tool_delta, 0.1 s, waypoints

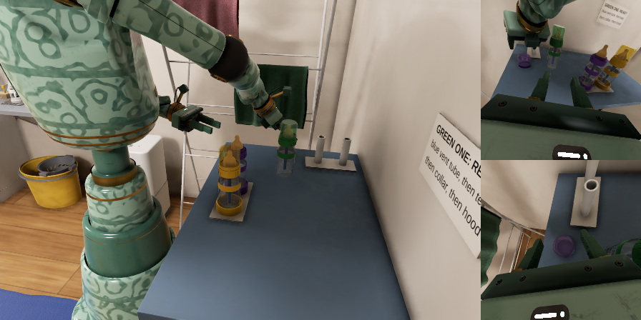R 170 417 945, 65 75 12, 18 1 -98, 72. L -82 380 905, 88 17 -44, -44 -1 -90, 40. Base. Camera 502, 1 48 88, 100 -2 0

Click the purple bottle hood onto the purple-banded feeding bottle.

R492500509501502496500 L500500500500500500500 B500500500
